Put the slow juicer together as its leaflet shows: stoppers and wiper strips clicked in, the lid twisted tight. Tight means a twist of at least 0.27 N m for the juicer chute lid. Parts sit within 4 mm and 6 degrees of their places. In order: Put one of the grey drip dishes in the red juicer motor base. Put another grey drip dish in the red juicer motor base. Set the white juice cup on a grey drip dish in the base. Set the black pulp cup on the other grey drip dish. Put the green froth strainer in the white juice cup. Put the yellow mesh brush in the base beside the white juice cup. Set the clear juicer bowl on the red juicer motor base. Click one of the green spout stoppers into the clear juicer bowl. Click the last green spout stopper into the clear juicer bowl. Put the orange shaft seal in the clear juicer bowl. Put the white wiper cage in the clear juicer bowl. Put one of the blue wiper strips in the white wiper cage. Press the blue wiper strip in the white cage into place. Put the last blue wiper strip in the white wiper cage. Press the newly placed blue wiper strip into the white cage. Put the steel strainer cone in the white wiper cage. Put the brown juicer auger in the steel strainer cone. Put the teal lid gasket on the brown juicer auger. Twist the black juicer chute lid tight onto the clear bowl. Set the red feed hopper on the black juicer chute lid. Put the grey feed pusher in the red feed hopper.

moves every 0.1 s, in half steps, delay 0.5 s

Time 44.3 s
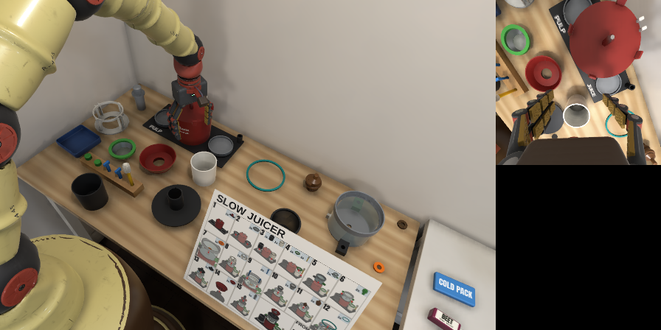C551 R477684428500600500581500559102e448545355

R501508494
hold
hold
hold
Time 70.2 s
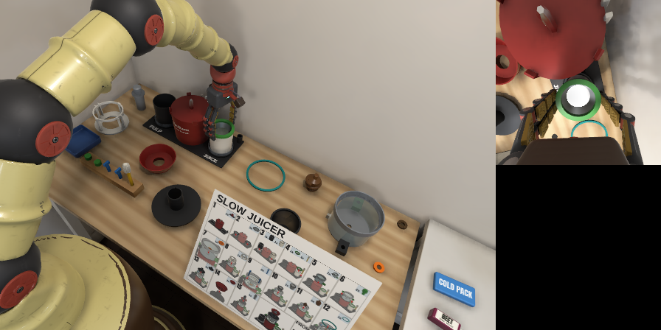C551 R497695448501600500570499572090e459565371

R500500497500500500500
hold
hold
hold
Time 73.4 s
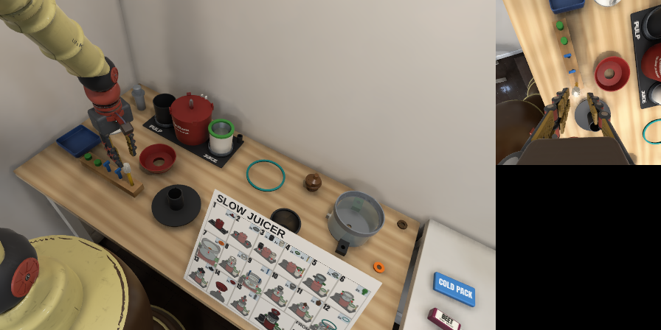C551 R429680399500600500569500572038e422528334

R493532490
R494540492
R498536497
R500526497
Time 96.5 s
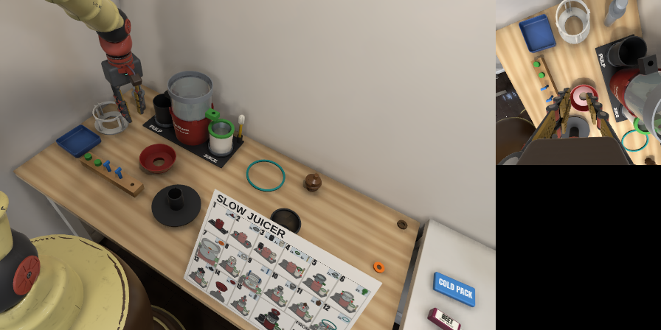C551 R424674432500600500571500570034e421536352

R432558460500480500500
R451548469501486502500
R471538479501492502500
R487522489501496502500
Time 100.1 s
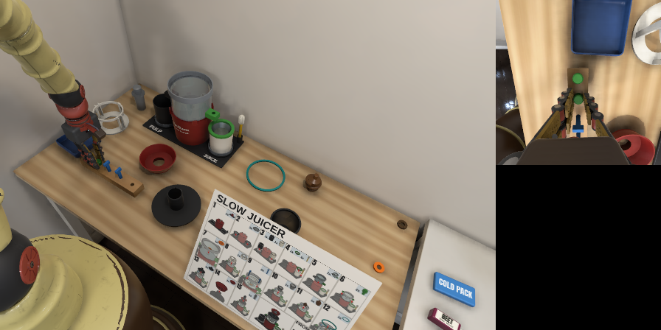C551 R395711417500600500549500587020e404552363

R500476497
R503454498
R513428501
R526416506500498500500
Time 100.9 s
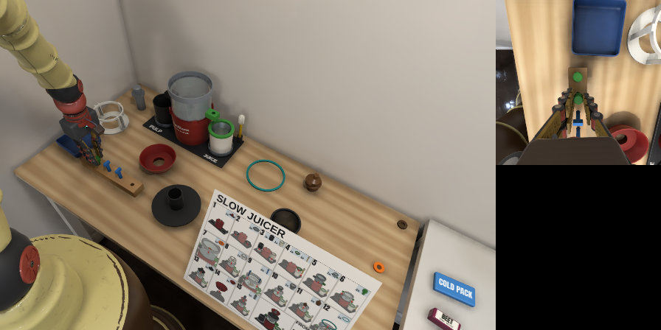C551 R396702417500600500549500587019e406546358

R584438529500494497500
R583438527500492497500
R584436529502492499500
R585436530502492499500
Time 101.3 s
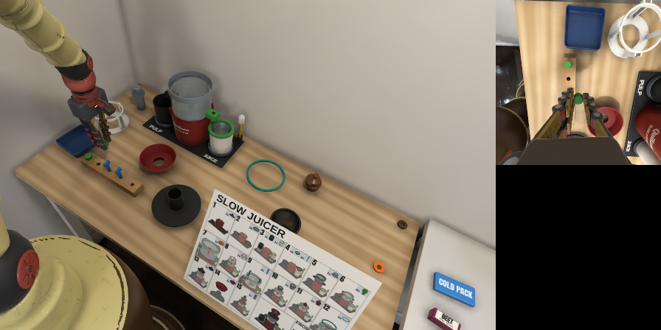C551 R412685424499600500544500590019e414539353

R585438530499492498500
R584438529499492498500
R584440529502492499500
R584440529502492499500
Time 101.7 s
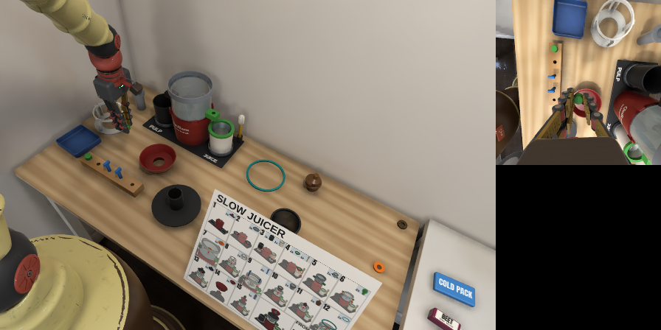C551 R427673429499600501539500592019e422535350

R586442528499492498500
R588448531500492497500
R592464533502492499500
R596478532500492500500
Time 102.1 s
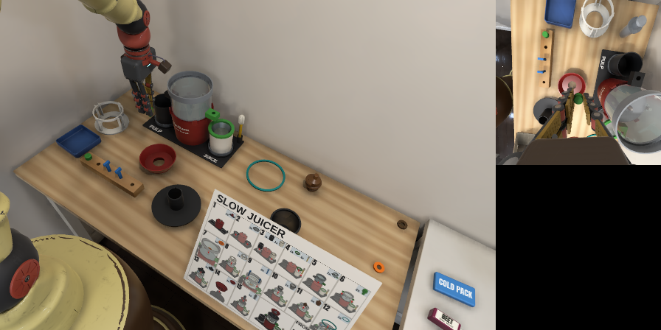C551 R448659437499600501533499594019e430533349

R600488534500492500500
R599494533502490499500
R586512528503492498500
R565534520503494498500
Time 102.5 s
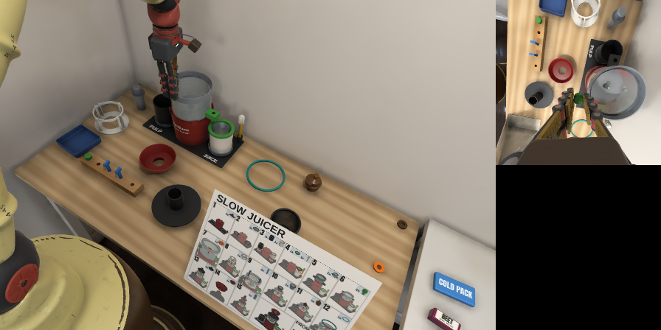C551 R465650443500600501527499596019e438535352

R536558509
R513570501
R499564498
R496546498
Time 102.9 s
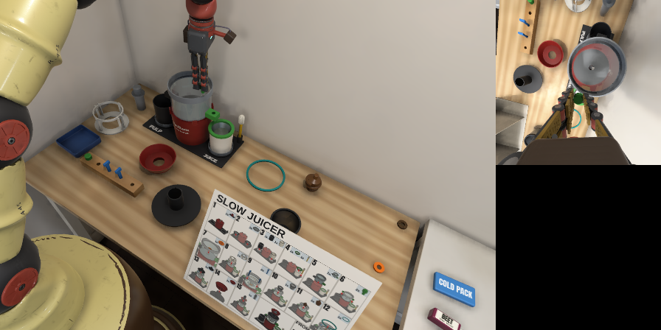C551 R486650451499600500521500598019e448543359

R498526497
R499512496
R499504496
hold
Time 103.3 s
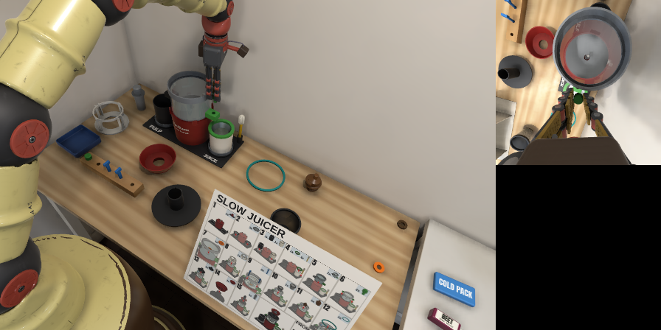C551 R491664452500600501520499598019e452550364

hold
hold
hold
hold
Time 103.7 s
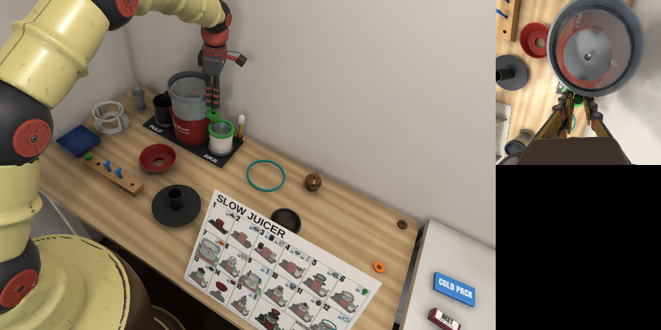C551 R491668452500600501520499598019e452552365

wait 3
R498506497
R493518497
R494520499
R499512498
R500508497
R501508494
R499506496
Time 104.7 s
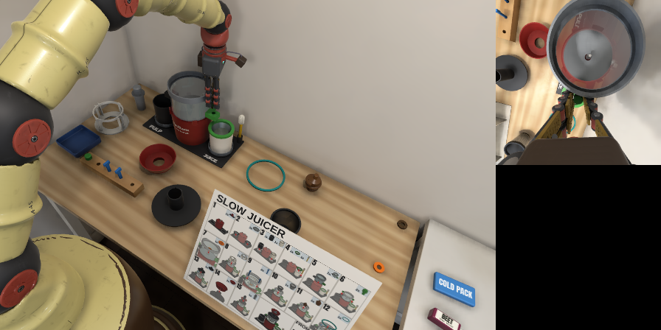C551 R490670452500600501520499598019e452552366

R500504497
R500502497
hold
hold
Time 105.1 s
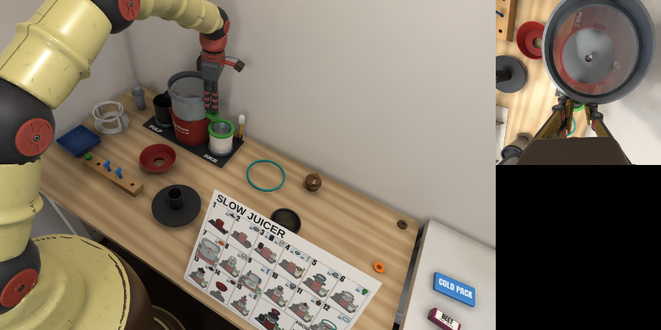C551 R490673453500600501520499598020e452554366

hold
hold
R500506497
R499516498
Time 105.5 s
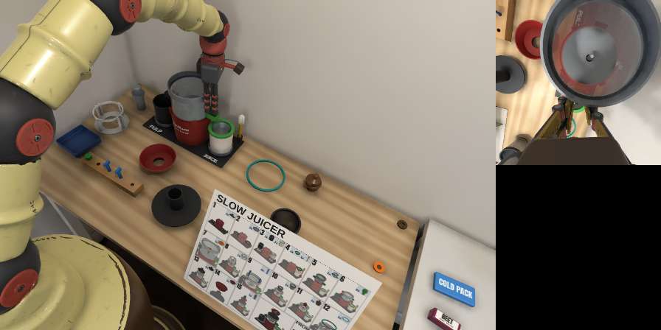C551 R490675452500600501520499598020e452554367

R497520500
R496516501
R494522499
R494526499
hold
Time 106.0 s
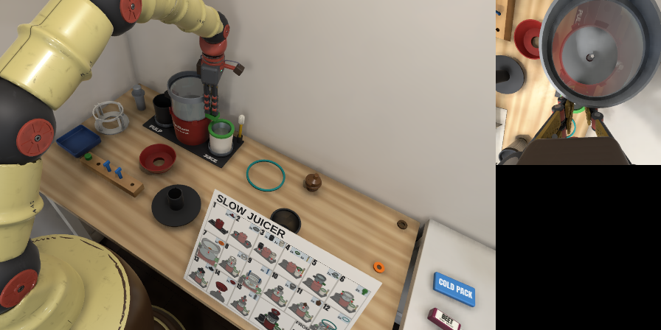C551 R489677452500600501520499598020e453555367

R494524499
R494514499
R498506497
R498498497
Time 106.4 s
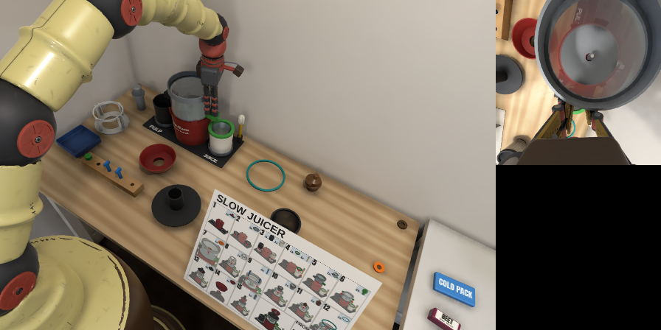C551 R490677453501600502520498598020e453556368

R499492496
R499488496
R499486496
hold
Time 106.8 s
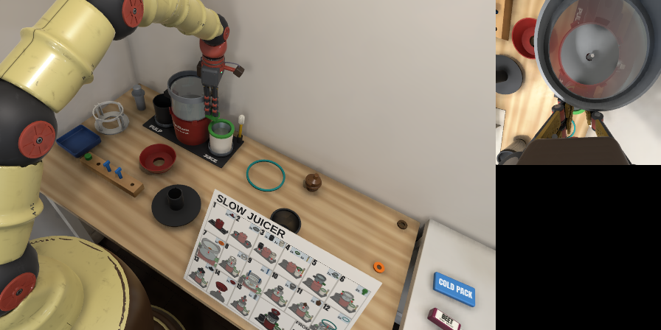C551 R490677453500600501520499598020e453557368

R501490494
hold
R500494497
hold
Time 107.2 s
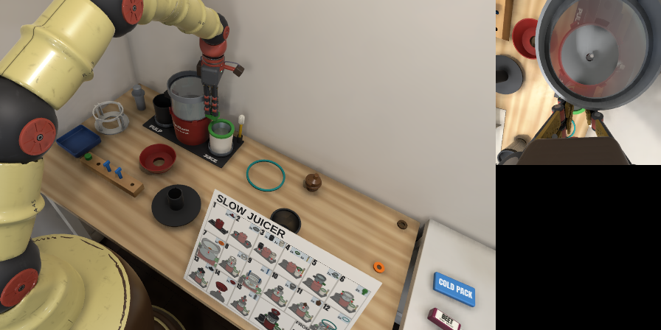C551 R490676453500600501520499598020e452555367

hold
R500498497
R500502497
R500504497
R500504497500500500510
R500500497499500498507
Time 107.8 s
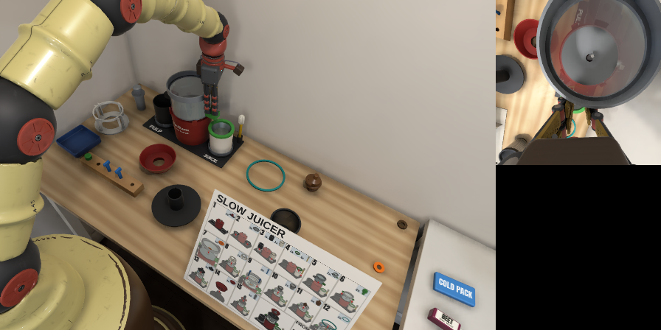C551 R489676452500600501520499598020e452555367

hold
hold
hold
hold
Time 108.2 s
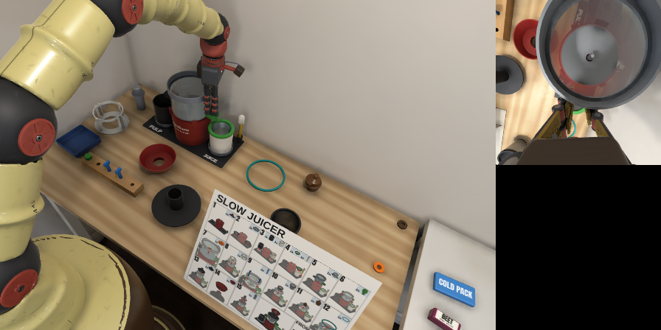C551 R490677452500600501520499598020e453555367

R500494497
R500476497
R500452497
R500422497
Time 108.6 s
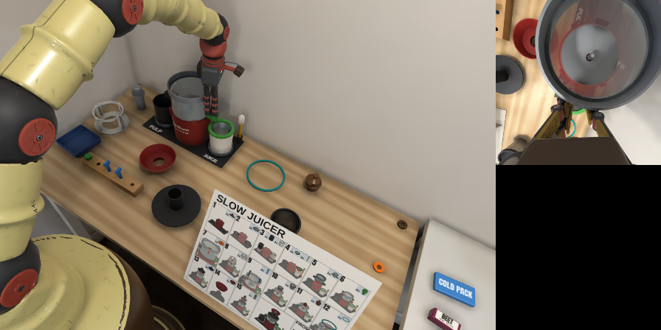C551 R490677452500600501520499598027e453556368

R499402496500500500507
R492396496
R480406492500504500500
R459442487500518500500
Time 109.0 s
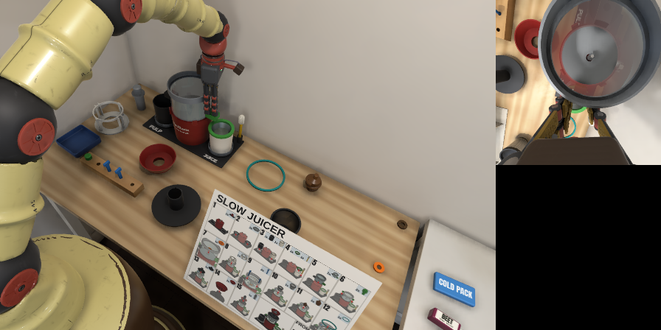C551 R490672453501600501520499598027e452553366

R437480481498532501500
R422506477498538501500
R419508476500538500500
R417508473500536500500
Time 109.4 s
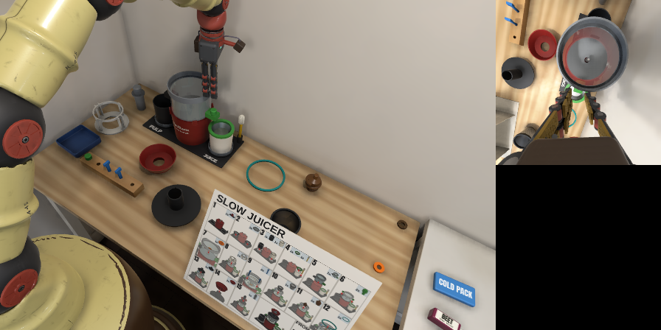C551 R487652452501600501521499598032e448544360

R416508471498536501500
R417514473500538503500
R420520473500538503500
R419526472498538501500
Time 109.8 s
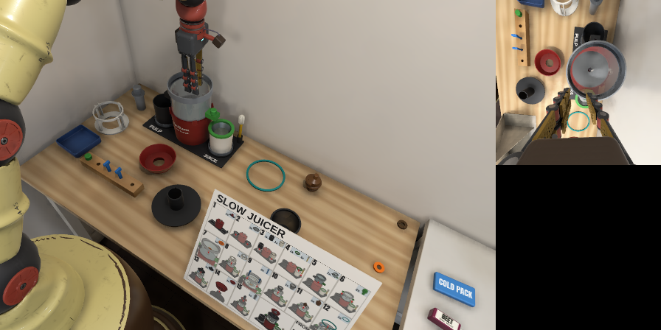C551 R472651448501600501546499589034e440538356

R416534474500538500500
R414544472501536502500
R416552471500536503500
R417554473498538501500
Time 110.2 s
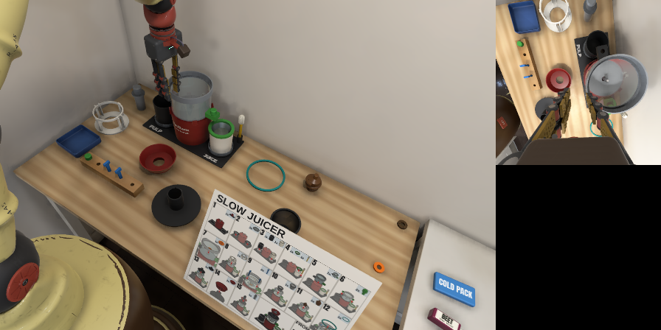C551 R453655442501600501569499572034e432535352

R417556473500538500500
R417556473501538502500
R418556470501538502500
R417556473501536502500
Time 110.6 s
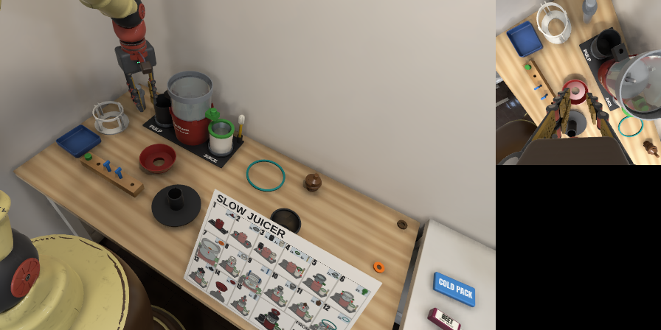C551 R434665437501600501586499550034e425535351

R417556473501536502500
R417556473500538503500
R418556474500538503500
R424552475501536502500
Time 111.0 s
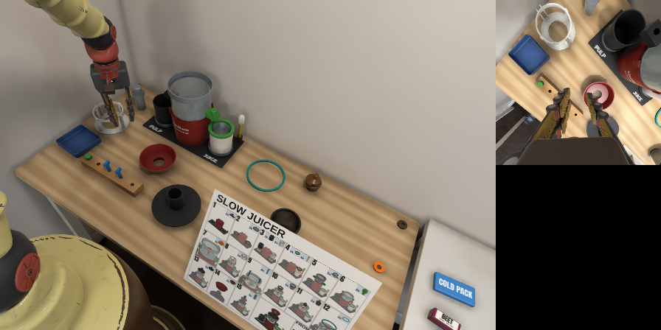C551 R416678432501600500597499523034e417538354

R432550477501532502500
R451540483501522502500
R472530488501512502500
R488518494501506502500
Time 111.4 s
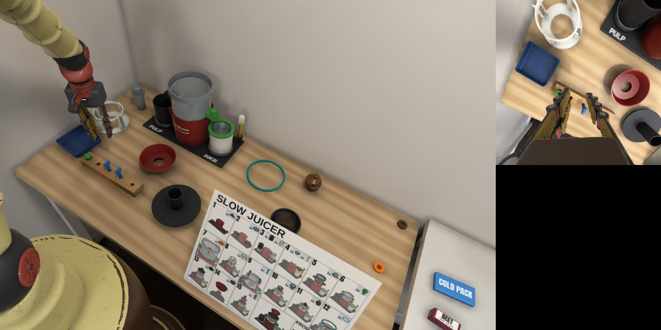C551 R397691427501600500600499495034e407544358

R497510495
hold
hold
hold
